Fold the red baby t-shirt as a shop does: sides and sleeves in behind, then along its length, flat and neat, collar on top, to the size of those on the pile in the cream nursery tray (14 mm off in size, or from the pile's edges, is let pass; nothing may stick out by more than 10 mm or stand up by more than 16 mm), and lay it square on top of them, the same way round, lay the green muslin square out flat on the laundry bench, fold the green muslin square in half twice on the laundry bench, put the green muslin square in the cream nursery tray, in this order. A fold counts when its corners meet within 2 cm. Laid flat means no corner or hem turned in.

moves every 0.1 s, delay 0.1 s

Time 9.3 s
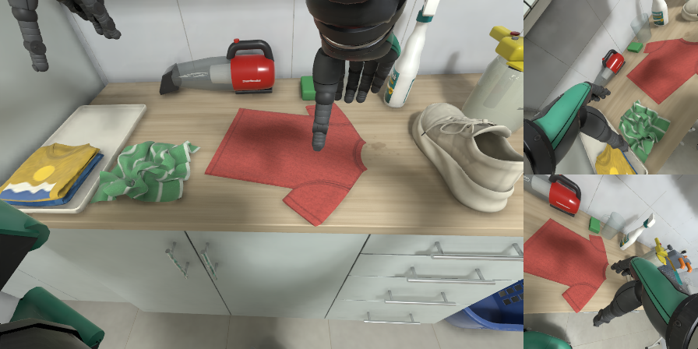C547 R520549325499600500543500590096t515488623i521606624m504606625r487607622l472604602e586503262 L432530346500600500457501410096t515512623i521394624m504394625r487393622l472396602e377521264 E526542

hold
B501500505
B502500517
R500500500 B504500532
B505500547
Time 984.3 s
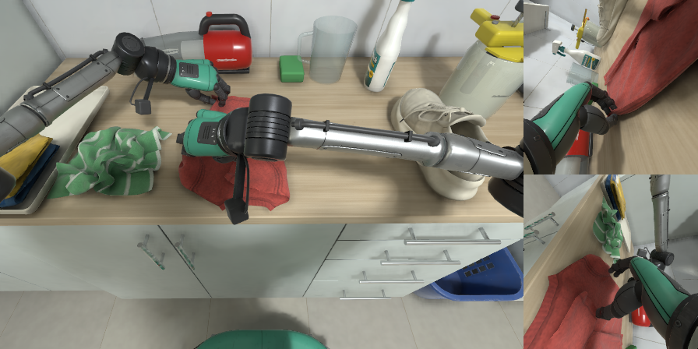C552 R476590335504585553402492520076t515501625i524593626m506591625r490540566l479539560e581556295 L469599388520588542402522500002t516459622i523442624m506443624r491459557l479460552e411556292 E500546

R482500500501497501500t500504500i500497500m500496500 L503499500500500501500m500502500r499499499l500499499
R483500500501497500500t500505500i500495500m500495500e487498505 L502499500r500499499
R483500499501497500500i500492500m500496500e487497505 Li500502499m500502500
R483501499501496500500t500504500i500491500m500495500 Lt500497499
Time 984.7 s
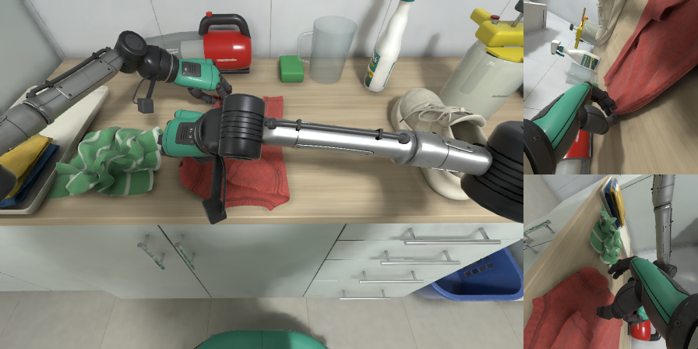C552 R467590335502584554402492516068t515505625i524589626m506586626r490540566l479539560e574556297 L470599388518589542402521500001t516459622i523443625m506444624r490458556l478458551e412555292 E500546

R485502499501496500500t500504500i500497500m500496500 Lm500502499r500499500
R487501499500497499500t500504500i500496500m500496500
R490501499500497499500t500504500
R493502500500498499500t500504500i500496500
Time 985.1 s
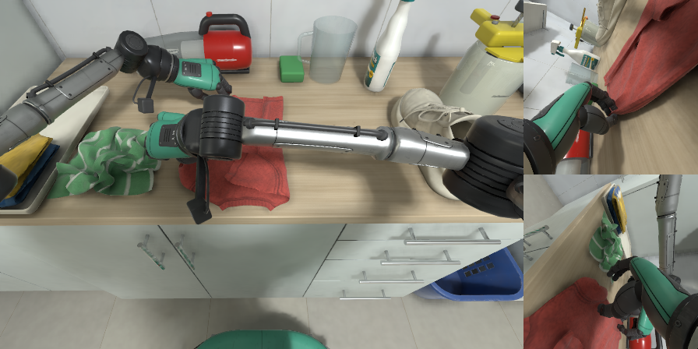C552 R460591335499584555401492511057t515509624i524582626m506581626r490540566l479539560e569556299 L470599388518589542402520500000t516459622i523444624m506445624r490457556l478458551e412555292 E500546

R496503500500499499500t500504500
R498504500500500498500t500503500i500497500m500497500r500500499
R499505500t501510499i500494499m500494499r500500498l500500498
R499506499t500501500i500499500m500499500r500500499l500499500
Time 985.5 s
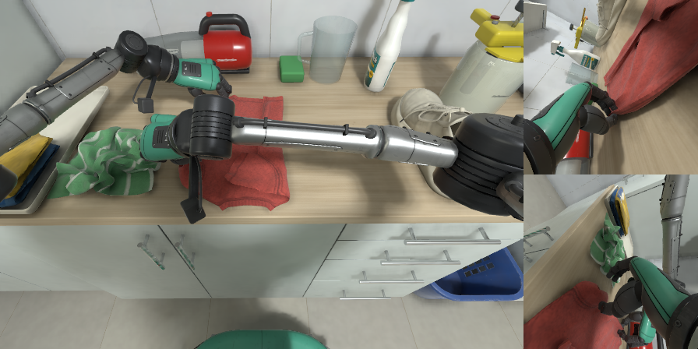C552 R458592335500584555401495509050t515513624i524578626m506579626r490540566l479539560e566555300 L470599388518589542402520500000t516459622i523444624m506445624r490457556l478458551e412555292 E500546

R500508499t500501500i500502500r500500501l500500501
R500509499t500497500m500503500r500500501l500500501
R500510500t500499500
R500509500
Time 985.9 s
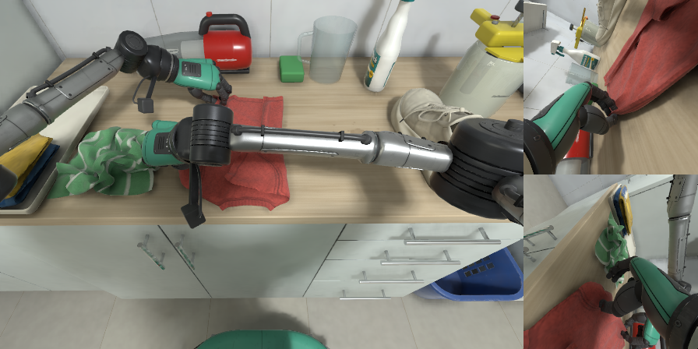C552 R458595335501584555401495509046t515516624i524577626m506577625r490540566l479539560e566557299 L470599388518589542402521500000t516459622i523444624m506445624r490457556l478458551e412555292 E500546

R500505500
hold
hold
R501500499500500499500t500503500i500497500m500497500
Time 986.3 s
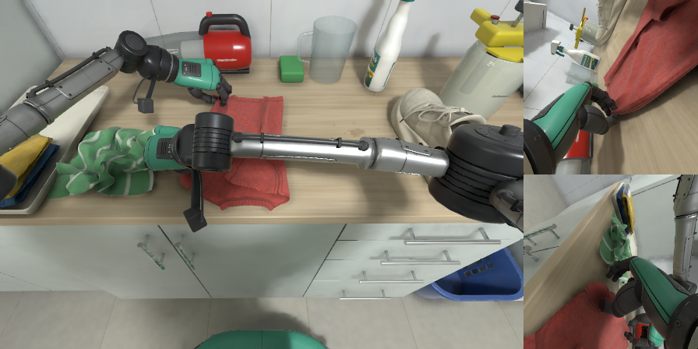C552 R458598335501584555401495509047t515516624i524578626m506578625r490540566l478539560e566558299 L470599388518589542402521500000t516459622i523444624m506445624r490457556l478458551e412555292 E500546

R502500499500500498500t500504500m500498500
R503500499t500511499i500494499m500495499r500501498l500500498
R504500500500500500500t500504500i500496500m500496500r499500500l501500500
R504500500t500503500i500495500m500496500
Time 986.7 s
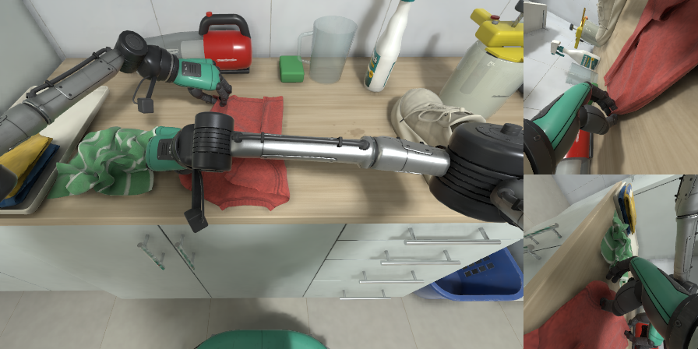C552 R459598335502584555400497509037t515522624i524574625m506574625r490540565l478539559e566558299 L470599388518589542402521500000t516459622i523444624m506445624r490457556l478458551e412555292 E500546

R503500500t500502500i500496500m500496500r500500501l500500501
R503500500500500501500t500503500i500495500m500496500
R504500499t500503500i500495500m500496500
R504499499500500501500t500503500i500495500m500496500
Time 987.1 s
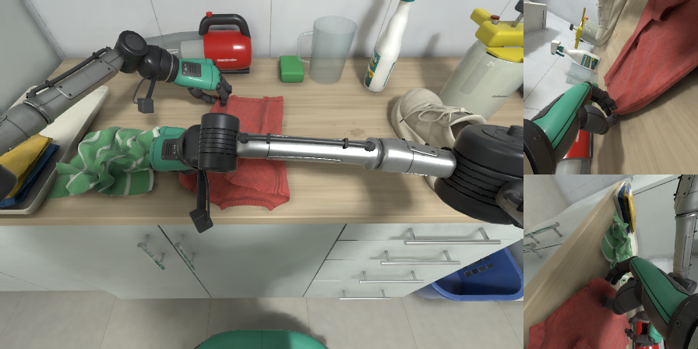C552 R460598335501584555401496509029t515525624i524568625m506569625r490540566l478539559e568558298 L470599388518589542402521500000t516459622i523444624m506445624r490457556l478458551e412555292 E500546

R503499499500500501500t500503500i500495500m500496500
R503500500500500502500t500503500i500495500m500496500
R504500500501500503500t500506500i500495500m500496500
R504499499501500504500t500504501i500495500m500496501
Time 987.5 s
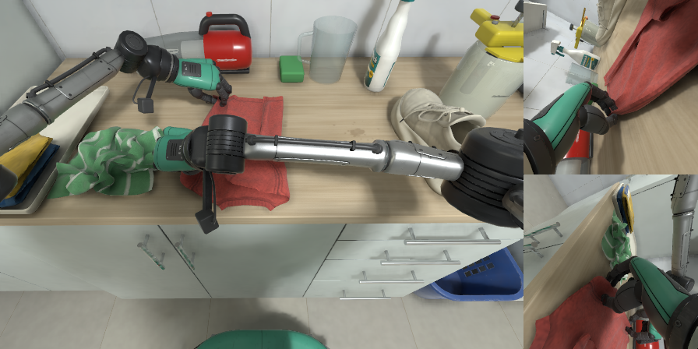C552 R462598334499584555401493509020t515528624i524562626m506565625r490540566l478539560e570559298 L470599388518589542402521500000t516459622i523444624m506445624r490457556l478458551e412555292 E500546

R504499499500500505500t500504500i500494499m500496500
R504500500500500506500t500504500i500495500m500495500
R504500499501500506500t500506500i500497500m500495500
R503500499501500504500m500495500
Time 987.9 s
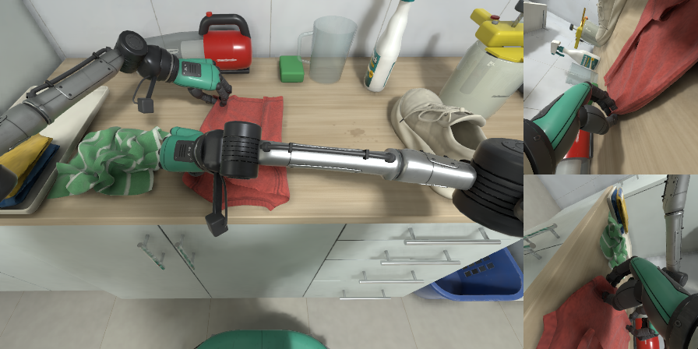C552 R463598334493583555401485509009t515533624i524556625m506559625r490540566l478539560e574561295 L470599388518589542402521500000t516459622i523444624m506445624r490457556l478458551e412555292 E500546

Rt500504499i500497499m500498499
R500500500t501512496i499492498m500494498r500500498l501500498
Rt501519493i498488496m499491496r500500497
Rt502520492i497488496m499491496l501501497
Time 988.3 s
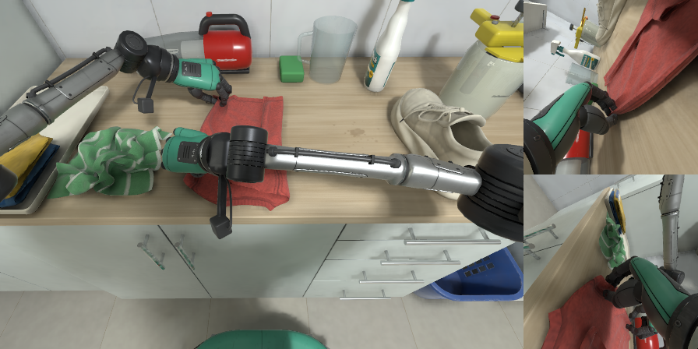C552 R464598334490582556402483509001t515539624i524554625m506555624r490540565l479539559e576562294 L470599388518589542402521500000t516459622i523444624m506445624r490457556l478458551e412555292 E500546

Rm499492496r500500497
Rr500500497l501500498
Rt503519492l500500498
Rr500500497l500500498
Ri498489495l500500498
Rr500501497l500501498
Rm500492496l500501498
